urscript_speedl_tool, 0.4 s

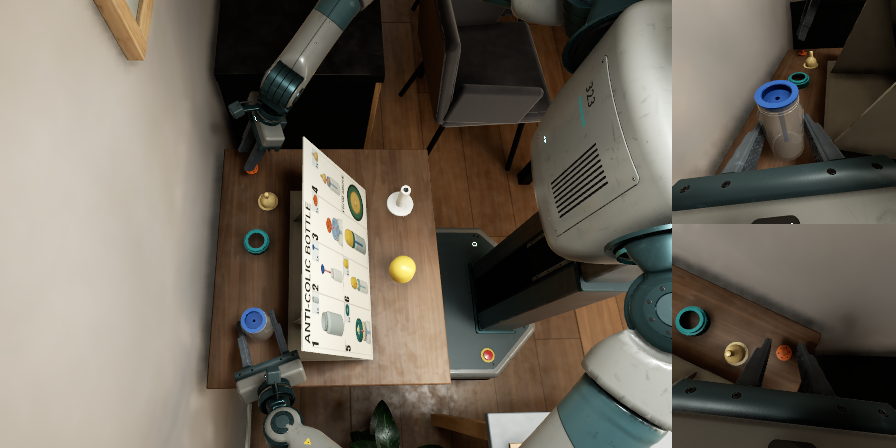R -181 992 542, -40 91 -14, -31 1 95, 43. L -135 1012 145, -30 50 81, 94 0 35, 61. Base. Camera 1068, 3 94 35, 100 -4 0

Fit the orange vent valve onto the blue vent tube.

speedl(in_tool([-0.007, 0.001, 0.006, -0.01, 0.00, 0.02]), a=5) # right
rq_move(169) # right
speedl(in_tool([0.000, 0.000, 0.000, 0.00, 0.00, 0.00]), a=5) # left
rq_move(146) # left
set_base([0.000, 0.000, 0.000])
